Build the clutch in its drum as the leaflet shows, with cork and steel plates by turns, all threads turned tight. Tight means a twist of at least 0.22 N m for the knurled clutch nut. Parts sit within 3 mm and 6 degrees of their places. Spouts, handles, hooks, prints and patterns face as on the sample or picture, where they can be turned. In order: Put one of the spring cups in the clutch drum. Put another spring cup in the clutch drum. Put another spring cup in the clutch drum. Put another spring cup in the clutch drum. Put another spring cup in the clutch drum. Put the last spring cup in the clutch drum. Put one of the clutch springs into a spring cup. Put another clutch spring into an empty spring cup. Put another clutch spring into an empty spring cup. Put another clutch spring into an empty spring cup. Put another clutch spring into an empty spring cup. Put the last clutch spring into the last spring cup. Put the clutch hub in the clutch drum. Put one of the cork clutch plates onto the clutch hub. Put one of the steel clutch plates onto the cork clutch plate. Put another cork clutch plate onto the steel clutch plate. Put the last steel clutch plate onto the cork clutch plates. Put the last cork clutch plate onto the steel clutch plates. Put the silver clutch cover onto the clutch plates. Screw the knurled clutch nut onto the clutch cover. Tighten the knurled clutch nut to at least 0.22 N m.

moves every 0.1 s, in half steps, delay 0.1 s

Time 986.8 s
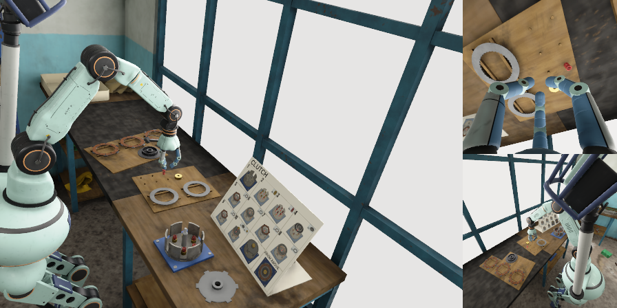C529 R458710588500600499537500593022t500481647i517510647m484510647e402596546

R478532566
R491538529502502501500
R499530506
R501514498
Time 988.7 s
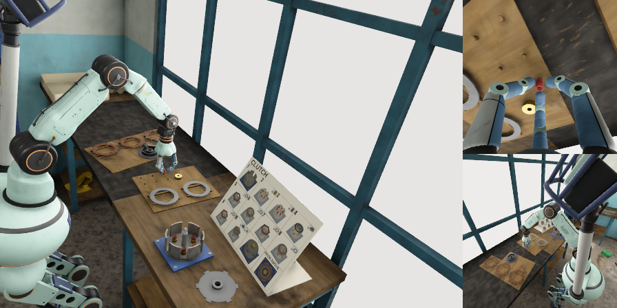C529 R454727602500600500541500591022t500481647i517510647m484510647e407606557

hold
Rt500505500i495497500m505497500
Rt500503499i496498498m504498498
Rt500506497i491495495m508495496
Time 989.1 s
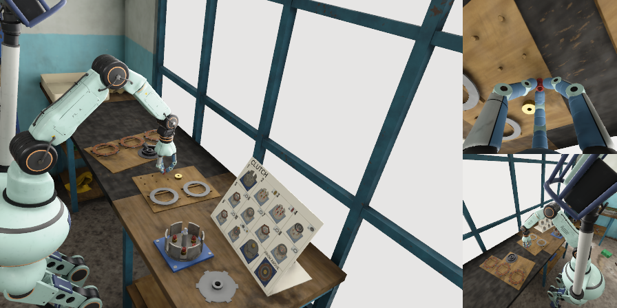C529 R454727602500600500541500591011t500486647i512507647m488507647e407606557

Rt500502499i497498498m503498499
Rt500505498i494496497m506497497
Rt500508496i489494494m511494494
Rt500511495i486493493m514492492
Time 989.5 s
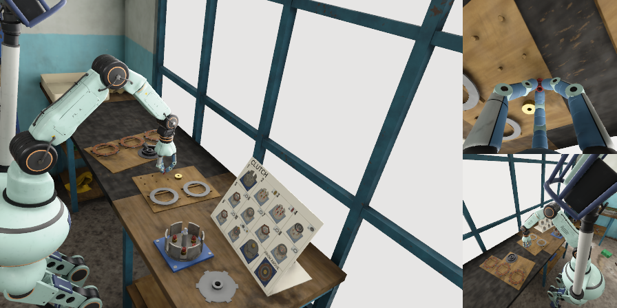C529 R454727602500600500541500591009t500487646i511506646m489506646e407606557

Rt500510495i487493493
Rt500509496i488494494m512493493
Rt500508496i489494494m511493494
Rt500507496i490495494m510494494
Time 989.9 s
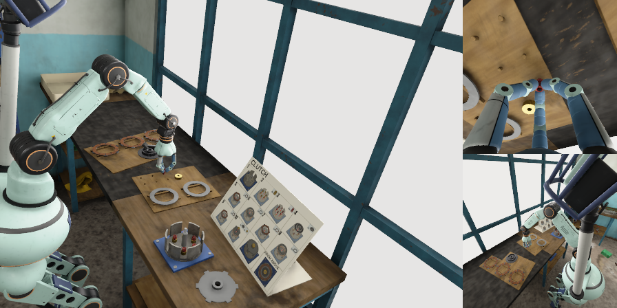C529 R454727602500600500541500591008t500488646i510505646m489506646e407606557

Rt500507497i491495495m510494495
R501488498t500506497i492496496m509495495
R502470496
R507460474500502500500
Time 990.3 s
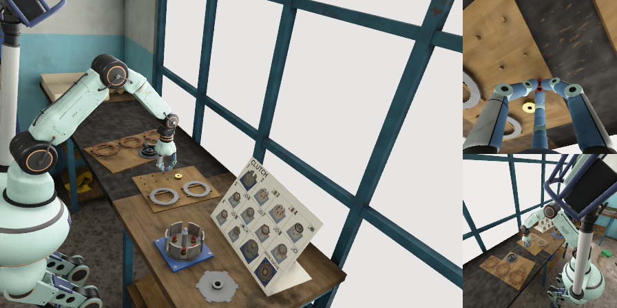C529 R454724602500600500541500591008t500488646i510505646m489506646e406604556

R514464440500506500500
R520474413500508500500
R524482401499510502500i493496496
R526486398499512502500m508495495
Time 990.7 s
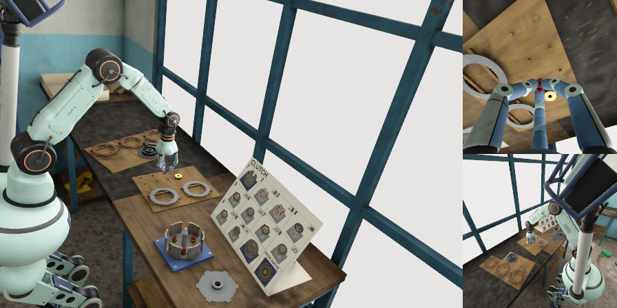C529 R458717584500600501547500588008t500488646i510506646m489506646e405598546

R526488398500512500500
R526488398498512499500
R525488400497514501500
R526488398497516501500t500507497i491496496m509494495
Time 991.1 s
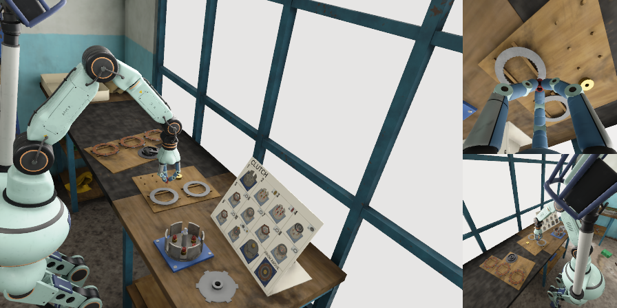C529 R463715562500600501555500583008t500488646i510505646m489506646e404593536

R527490396500516500500
R526490398500514500500
R524488397498514499500
R526488398498516499500t500506497i493497496m509495496
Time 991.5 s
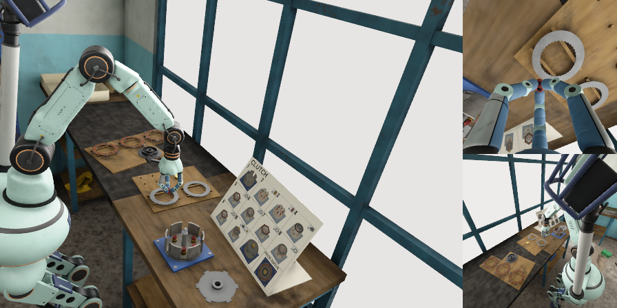C529 R469712539500600501564499577008t500488646i510505646m489506646e405591528

R527490396498516499500t500505497m508496496
R526490398497514501500t500505498i494498497m507496496
R525490400497514501500t500504498i495498497
R527488399498514499500t500505498i494497497m508495496
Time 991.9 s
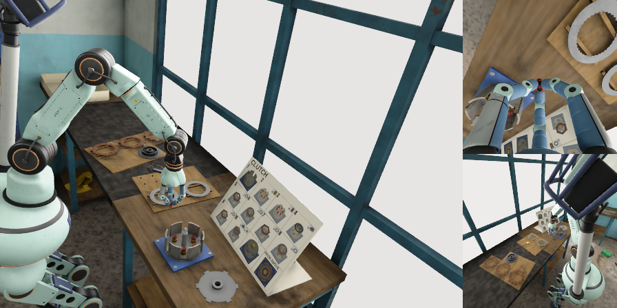C529 R474710519500600500572500570008t500488646i510505646m489506646e407592522

R526488398500514500500
R525490400500512500500
R525492400498512499500
R524498404498510499500
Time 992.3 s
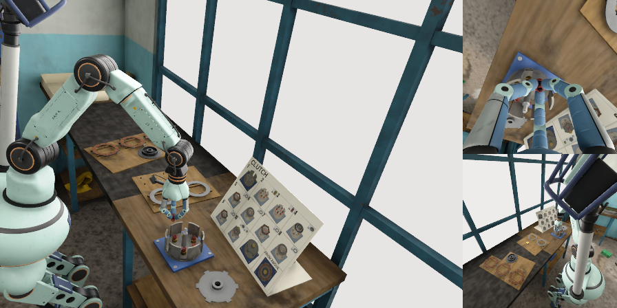C529 R480707493500600501579499561008t500488646i510505646m489506646e411594511

R522508412497508501500
R516522436i494498497m507495496
R506532472498502499500
R501528494t500504498
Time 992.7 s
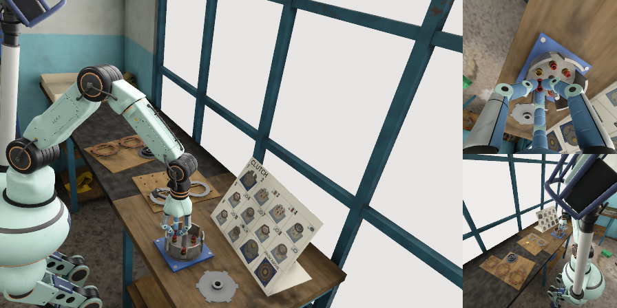C529 R483711480500600500581500558008t500488646i510505646m489506646e416598505

hold
R501502503i495498498m507496496
Rm508496496
hold
